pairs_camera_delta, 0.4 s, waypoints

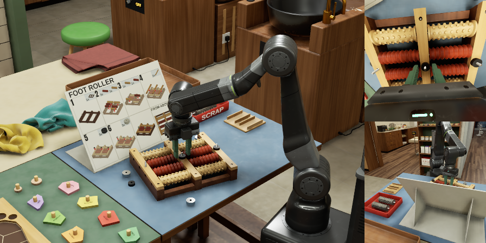R -1 108 2058, 0 87 49, 91 -21 37, 35. Base. Camera 1168, -1 -88 -48

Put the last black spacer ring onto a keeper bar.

position x=-24 y=-29 z=-29 rotation rx=-0.1 ry=-11.6 rz=-6.4 grip=+5 | base forward=+0 left=+0 turn_left=+0.0
